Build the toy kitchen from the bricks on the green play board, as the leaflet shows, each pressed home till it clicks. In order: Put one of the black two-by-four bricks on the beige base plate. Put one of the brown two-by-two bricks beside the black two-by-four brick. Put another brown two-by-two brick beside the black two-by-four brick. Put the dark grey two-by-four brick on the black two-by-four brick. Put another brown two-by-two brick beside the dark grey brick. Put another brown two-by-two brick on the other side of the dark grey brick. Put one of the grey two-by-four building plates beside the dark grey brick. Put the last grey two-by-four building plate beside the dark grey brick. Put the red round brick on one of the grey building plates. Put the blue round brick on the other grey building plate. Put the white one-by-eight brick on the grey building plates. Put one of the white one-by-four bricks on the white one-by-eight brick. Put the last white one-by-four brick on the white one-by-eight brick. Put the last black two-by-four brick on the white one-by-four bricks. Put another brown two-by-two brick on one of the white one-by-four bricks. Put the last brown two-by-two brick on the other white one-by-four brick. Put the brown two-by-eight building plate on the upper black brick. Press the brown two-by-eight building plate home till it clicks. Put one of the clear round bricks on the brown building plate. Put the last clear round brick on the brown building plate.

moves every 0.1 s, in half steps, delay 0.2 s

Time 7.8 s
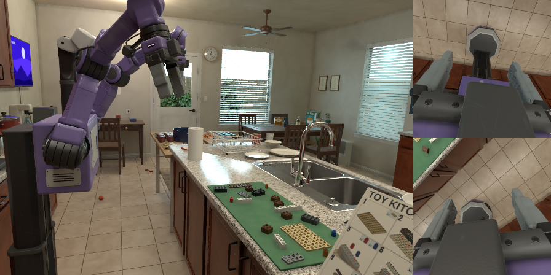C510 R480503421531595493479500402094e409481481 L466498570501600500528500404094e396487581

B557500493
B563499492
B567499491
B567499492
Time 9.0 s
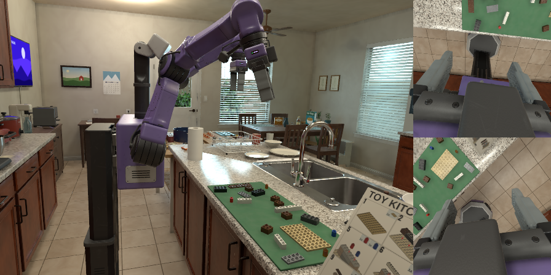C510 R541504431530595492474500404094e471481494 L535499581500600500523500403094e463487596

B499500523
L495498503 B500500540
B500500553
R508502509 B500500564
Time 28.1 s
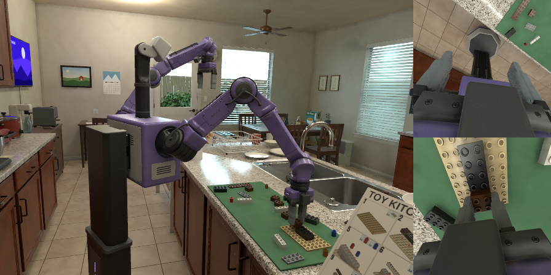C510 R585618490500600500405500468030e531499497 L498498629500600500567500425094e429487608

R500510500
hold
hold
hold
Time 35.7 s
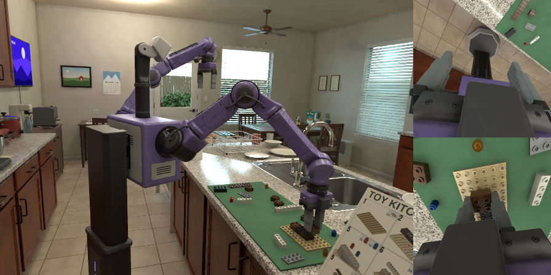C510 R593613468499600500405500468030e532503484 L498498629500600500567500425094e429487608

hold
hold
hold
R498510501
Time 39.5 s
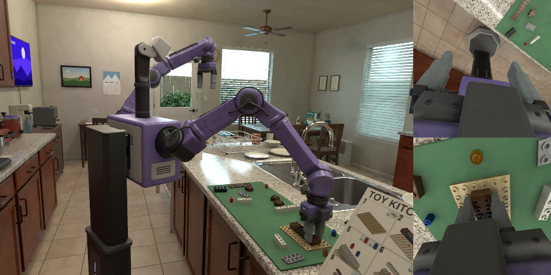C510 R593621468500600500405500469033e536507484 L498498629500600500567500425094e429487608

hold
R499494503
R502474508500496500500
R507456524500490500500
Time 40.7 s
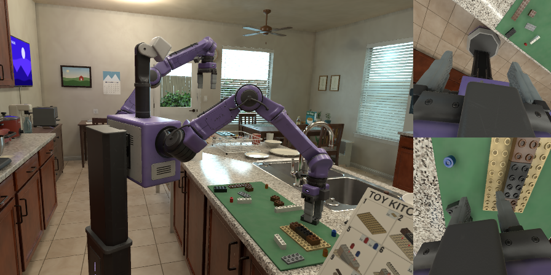C510 R601613493500600499420500441044e536505495 L498499629500600500567500425094e429487608

R512518549502480499500
R507512524
hold
hold
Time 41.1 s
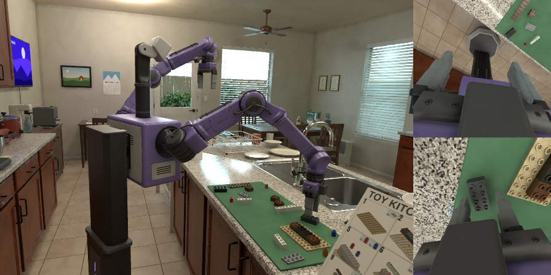C510 R605615508500600500433500426044e539509501 L498499629500600500567500425094e429487608

R500500500500500500500
hold
hold
R497510499
R496522500
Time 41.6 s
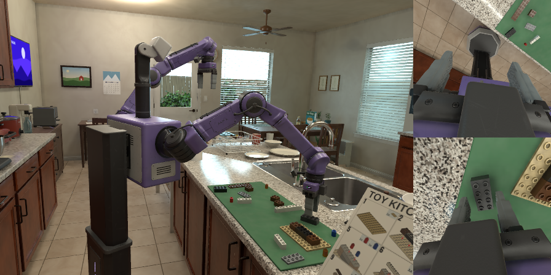C510 R606616509500600500434500425044e539510501 L498499629500600500567500425094e429487608

R494534501
R497540502
R498532501
hold
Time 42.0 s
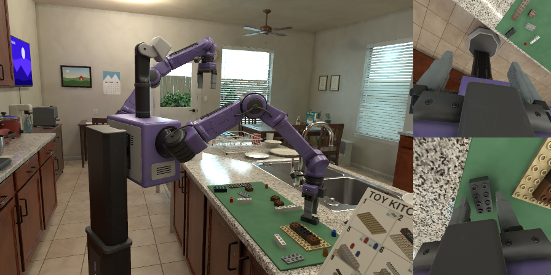C510 R605620509500600500434500425044e540512502 L498498629500600500567500425094e429487608

hold
hold
hold
hold
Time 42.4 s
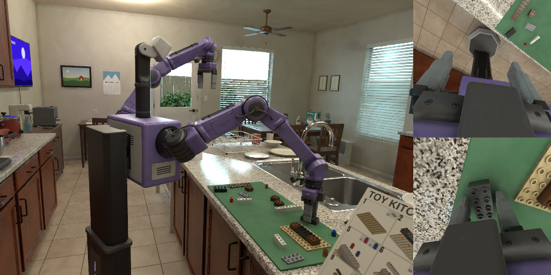C510 R605623509500600500434500425044e541513502 L498499629500600500567500425094e429487608

R500500500500500500460
R500500500500500500460
R500500500500500500460
hold
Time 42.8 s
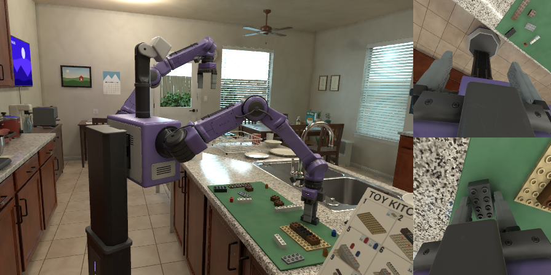C510 R605623509500600500434500425031e541513502 L498499629500600500567500425094e429487608

R500496500
R498478497
R494458490500502500500
R481442463500516500500
R462440432500534500500
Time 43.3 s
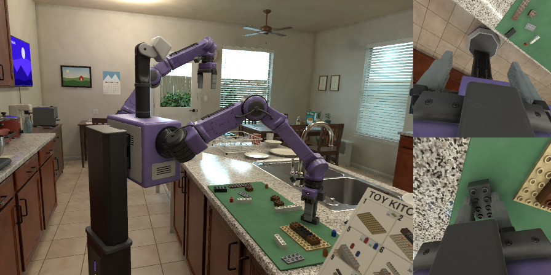C510 R605621509500600500434500425030e541513502 L498499629500600500567500425094e429487608

R449452400500550500500
R439470383501558502500e459450454
R437486379499560503500e466460453
R440496385499556503500e470470457
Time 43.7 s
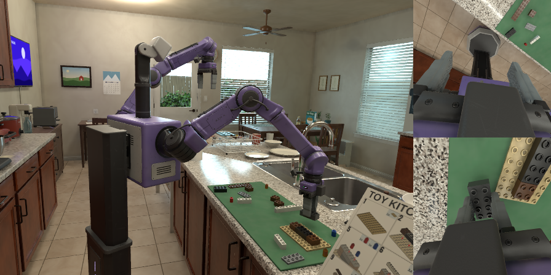C510 R599612497501600500420501440030e534503497 L498499629500600500567500425094e429487608

R451508408498546501500
R463516433498536501500
R478516462
R489510481500512500500
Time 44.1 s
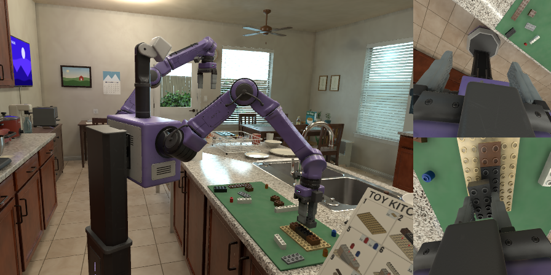C510 R591612482500600500408500461030e531500492 L498498629500600500567500425094e429487608

hold
R499502498500502500500
R500500500
hold
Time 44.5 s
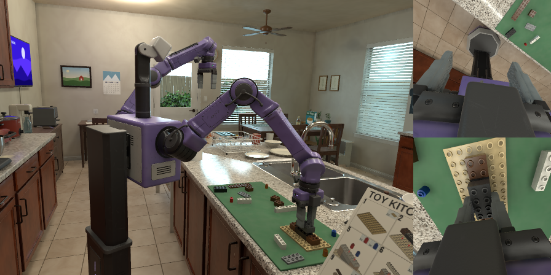C510 R589614479500600500405500468030e531500490 L498499629500600500567500425094e429487608

hold
R498502501
R498504501
R497506499
R497506499
R498508501
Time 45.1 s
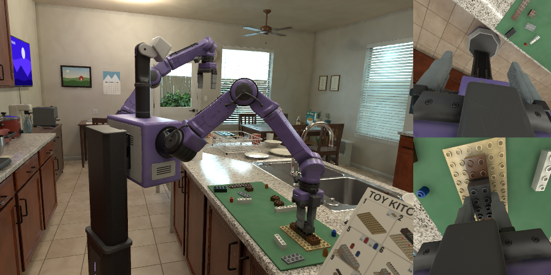C510 R589614479500600500405500468030e531500490 L498499629500600500567500425094e429487608

R500508500
hold
R500504500
hold
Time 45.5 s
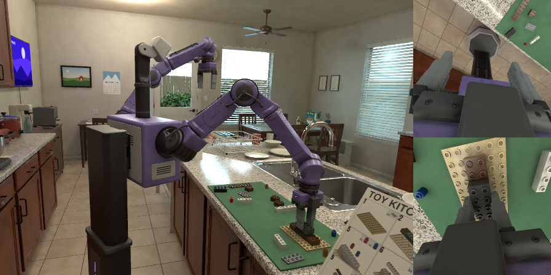C510 R589615479500600500405500468030e531500490 L498498629500600500567500425094e429487608

hold
R500512500
R500518500
R500526500
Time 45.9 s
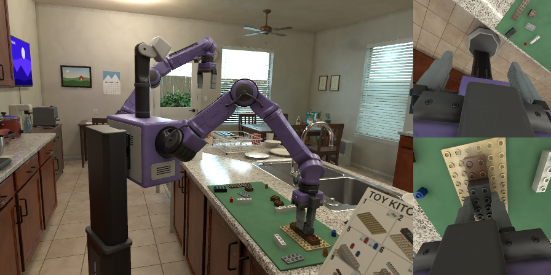C510 R589615479500600500405500468030e532500490 L498498629500600500567500425094e429487608

R500532500
R500534500
R500528500
R500516500
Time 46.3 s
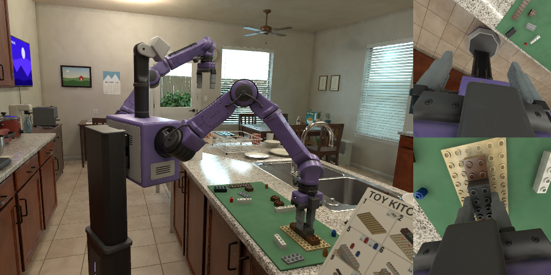C510 R589616479501600500405501468030e532501490 L497498629501600500567499425094e429487608

R500504500
R500502500
hold
hold
hold
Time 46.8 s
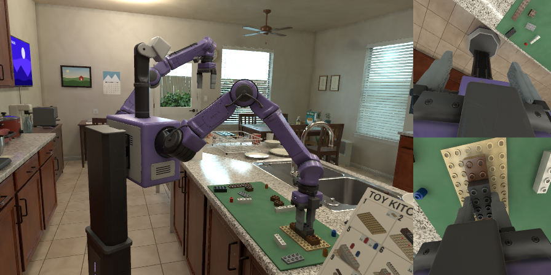C510 R589616479501600500405500468030e532501491 L498499629501600500567499425094e429487608

hold
hold
hold
R500500500500500500500
hold
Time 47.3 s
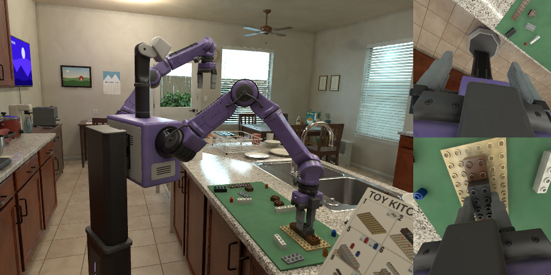C510 R589616479500600500405500469030e532501491 L498498629500600500567500425094e429487608

hold
hold
R500500500500500500514
hold
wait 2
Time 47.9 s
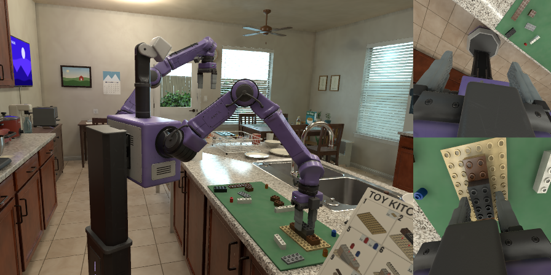C510 R589616479501600500405500468044e532500491 L498499629500600500567500425094e429487608

R502492499
R503472498501502502500
R519456493501506502500
R554452478500516500500
R590464464500526500500
R618488452500532500500
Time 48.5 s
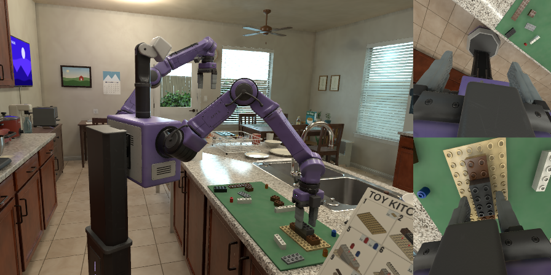C510 R590613479500600500405500469044e531499491 L498499629500600500567500425094e429487608

R629508448500534500500
R629524448500534500500
R615530451499532498500
R586534461499526498500
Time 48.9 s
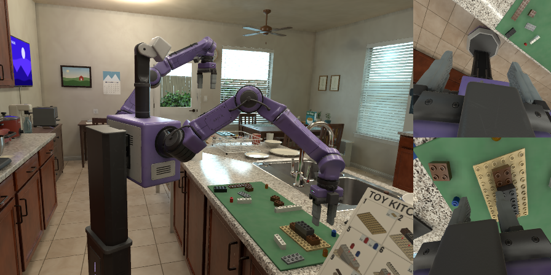C510 R605609473499600500401499483044e537508489 L498498629501600500567499425094e429487608

R557530474501520497500
R530522485
hold
hold
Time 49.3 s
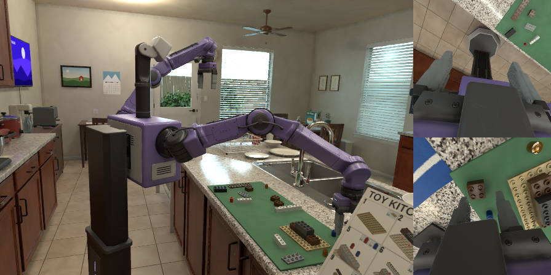C510 R620614466499600500400499498044e546525486 L498499629500600500567500425094e429487608

hold
hold
R498512501
R499522503
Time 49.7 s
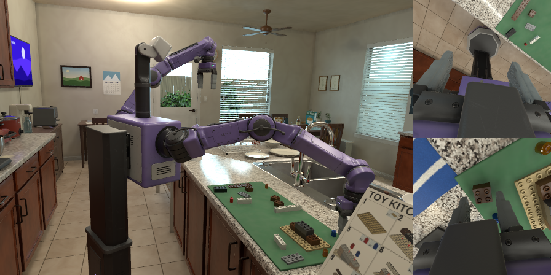C510 R622616465500600500400500501044e547529485 L498498629500600500567500425094e429487608

R497536502
R499540503
R498532501
R500518500
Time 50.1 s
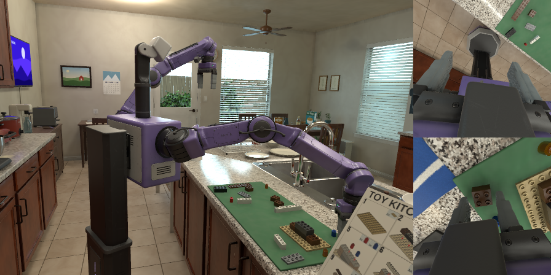C510 R621619466500600500400500501044e547530485 L498499629500600500567500425094e429487608

hold
hold
hold
hold
R500500500500500500460
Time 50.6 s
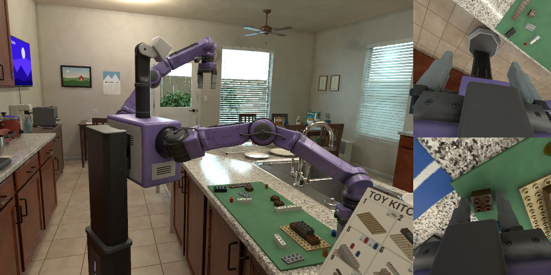C510 R621622466500600500400500501044e548532485 L498499629500600500567500425094e429487608

R500500500500500500460
R500500500500500500460
R498500501500500500490
R498496501500500500490
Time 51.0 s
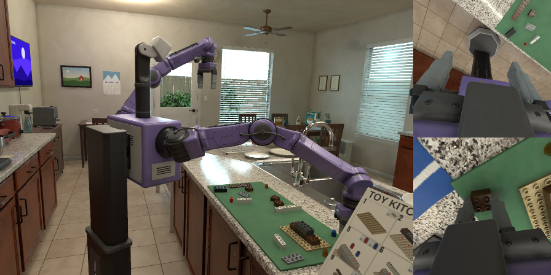C510 R622622466500600500400500501030e548532485 L498499629500600500567500425094e429487608

R495472503500500500490
R485448511500498500500
R451430535500488500500
R412426560498478501500
R376432581498468501500
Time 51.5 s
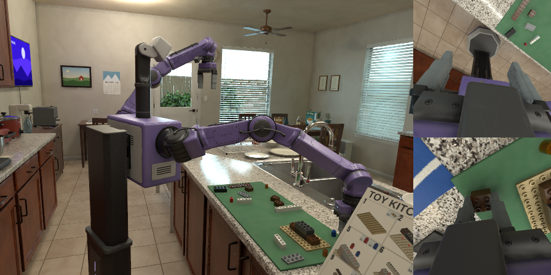C510 R621618466500600501400500500030e547529486 L498499629500600500567500425094e429487608

R356444591498466501500
R353460593498466501500
R361476588499468503500
R388498570499472503500
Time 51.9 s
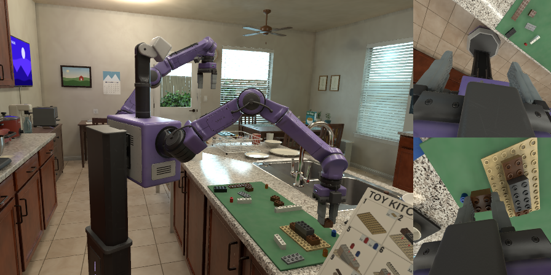C510 R601608481501600500402501483030e534503494 L498499629500600500567500425094e429487608

R418514550501478502500
R451518531501486502500
hold
hold
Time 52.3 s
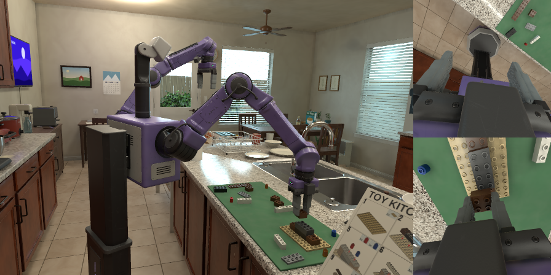C510 R587608489501600500404501471030e527495498 L498499629500600500567500425094e429487608

hold
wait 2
R499510498
R499522498
R499532498
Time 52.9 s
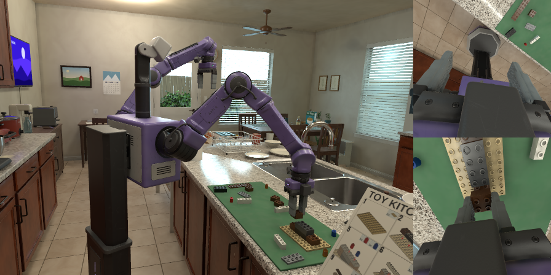C510 R585609491500600500405500469030e526495498 L498499629500600500567500425094e429487608

R501534497
R501528497
R499520498
R500512500
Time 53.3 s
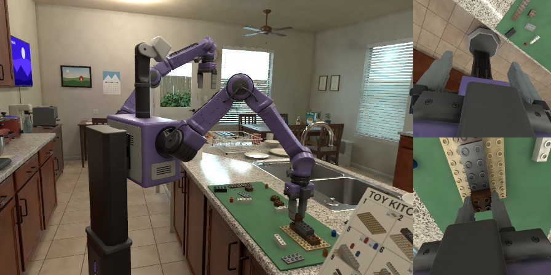C510 R585613490500600500405500469030e528496498 L498499629500600500567500425094e429487608

R500510500
hold
hold
hold
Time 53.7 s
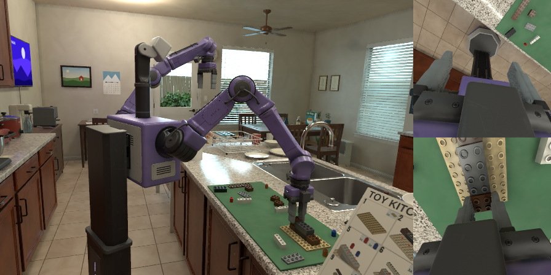C510 R585615490500600500405500469030e529498498 L498498629500600500567500425094e429487608

hold
R500508500
R500514500
R500518500
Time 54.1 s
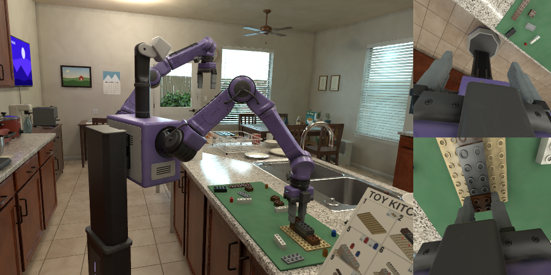C510 R585615490500600500405500469030e530498498 L498498629500600500567500425094e429487608

R500522500
hold
hold
R500510500e502504492
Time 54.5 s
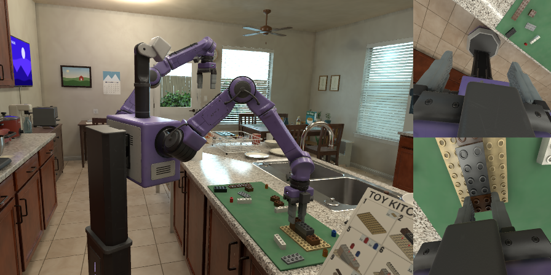C510 R585616490500600500405500469030e530498498 L498498629501600500567499425094e429487608

R500506500
R500504500
hold
hold
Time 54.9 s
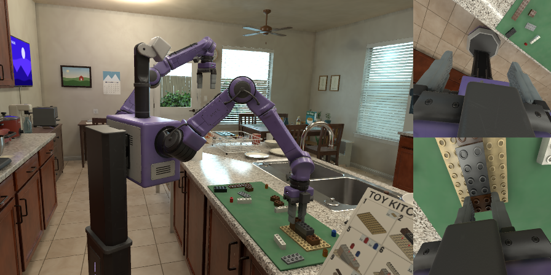C510 R585616490501600500405501469030e530498497 L498498629501600500567499425094e429487608

hold
R500500500
hold
hold
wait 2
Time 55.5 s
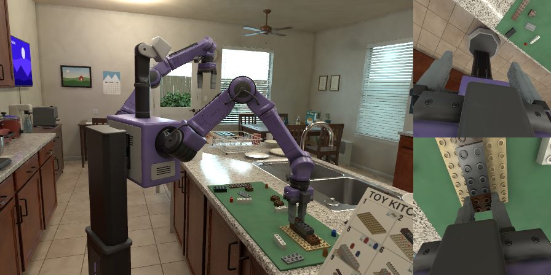C510 R585616490500600500405500469030e530498497 L498499629500600500567500425094e430487608

R502500499500500500514
hold
hold
R500500500
R499494503
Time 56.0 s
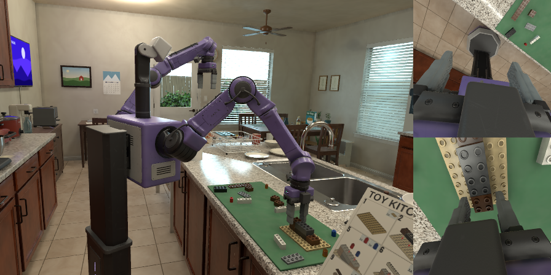C510 R585616490500600500405500469044e530498497 L498499629500600500567500425094e430487608

R499474510
R498458529500498500500
R497456571500494500500
R495468614500490500500
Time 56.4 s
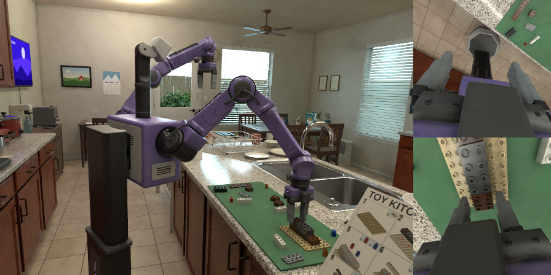C510 R585615491500600500405500469044e529498497 L498499629500600500567500425094e430487608

R495488646500488500500
R495502663500488500500
R496510667500488500500
R495514665501488502500
